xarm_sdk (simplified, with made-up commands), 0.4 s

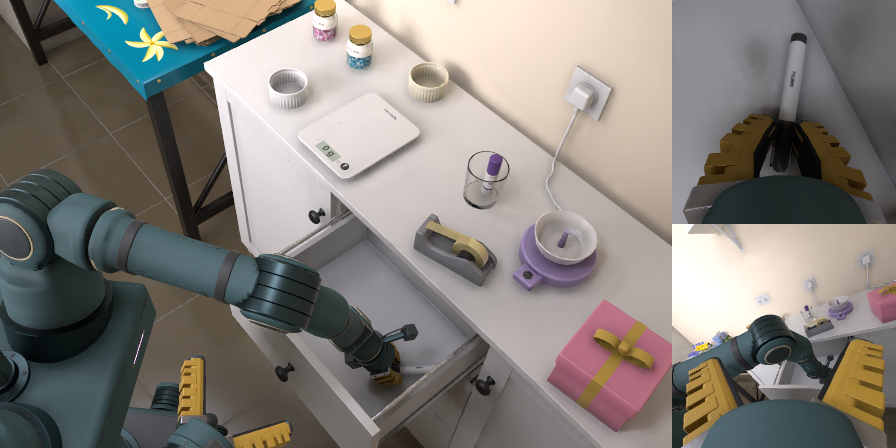R 404 -59 549, 41 91 -7, 86 -41 -32, 87. L 599 242 16, 46 7 -88, 15 -99 0, 18. Camera 538 -372 1310, -6 60 -80, 99 11 1
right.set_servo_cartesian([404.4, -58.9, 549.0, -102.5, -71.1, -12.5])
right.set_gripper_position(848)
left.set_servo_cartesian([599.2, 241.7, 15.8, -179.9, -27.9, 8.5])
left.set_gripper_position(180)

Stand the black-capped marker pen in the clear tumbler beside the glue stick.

right.set_servo_cartesian([404.8, -59.1, 549.0, -102.5, -71.0, -12.5])
left.set_servo_cartesian([592.1, 246.8, 48.1, -179.1, -27.9, 7.6])
left.set_gripper_position(108)
